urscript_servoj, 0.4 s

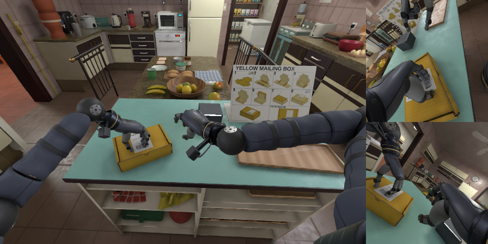R joints 92 64 -107 135 2 -53 93, 527 -153 159, 56 20 -81, 77 23 59, 32, tips 15 14 125, 15 80 125, 7 44 74, -10 40 66, -21 39 59. L joints 64 20 -55 79 80 -79 -31, 567 15 78, -6 2 -100, -18 98 3, 35, tips 15 -22 125, 21 -73 125, 4 -70 124, -13 -72 122, -28 -75 109. Torso joints 657. Base. Head -19 40. Camera 129 -27 539, 73 -25 -64, -32 -95 0
servoj([1.6064, 1.1142, -1.8664, 2.3595, 0.0427, -0.9210, 1.6235]) # right
rq_move(169) # right
set_thumb([0.015, 0.014, 0.125]) # right
set_index([0.015, 0.080, 0.125]) # right
set_middle([0.007, 0.044, 0.074]) # right
set_ring([-0.010, 0.040, 0.066]) # right
set_little([-0.021, 0.039, 0.059]) # right
servoj([1.1134, 0.3433, -0.9569, 1.3762, 1.4050, -1.3863, -0.5323]) # left
rq_move(163) # left
set_thumb([0.015, -0.022, 0.125]) # left
set_index([0.021, -0.073, 0.125]) # left
set_middle([0.004, -0.070, 0.124]) # left
set_ring([-0.013, -0.072, 0.122]) # left
set_little([-0.028, -0.075, 0.109]) # left
set_torso([0.657])
set_base([0.000, 0.000, 0.0000])
set_head([-0.3260, 0.6956])

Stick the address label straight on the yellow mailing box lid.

servoj([1.6083, 1.1118, -1.8658, 2.3628, 0.0451, -0.9270, 1.6221]) # right
set_index([0.015, 0.080, 0.126]) # right
set_middle([0.006, 0.044, 0.074]) # right
set_ring([-0.010, 0.040, 0.065]) # right
servoj([1.1573, 0.3929, -0.9181, 1.4477, 1.4307, -1.4542, -0.4539]) # left
rq_move(109) # left
set_thumb([0.015, -0.014, 0.125]) # left
set_index([0.021, -0.080, 0.126]) # left
set_middle([0.004, -0.085, 0.127]) # left
set_ring([-0.013, -0.080, 0.122]) # left
set_little([-0.028, -0.082, 0.109]) # left
set_base([0.000, 0.000, 0.0003])
